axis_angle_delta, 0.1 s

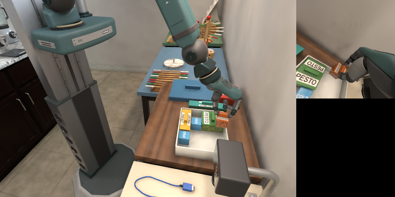R 683 83 139, 1 -3 -100, 99 16 1, 14, tips 15 26 125, 15 66 125, 7 44 67. Base. Camera 746 -420 538, -49 65 -58, 83 56 -7

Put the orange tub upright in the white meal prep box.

position: -5.0 2.7 0.0; rotation: -0.23 0.01 0.97 4.7; gripper: 0.0; thumb: 0.0 0.5 -0.1; index: 0.1 -0.5 -0.1; middle: 0.0 0.0 0.0
base: 0.0 0.0 0.0
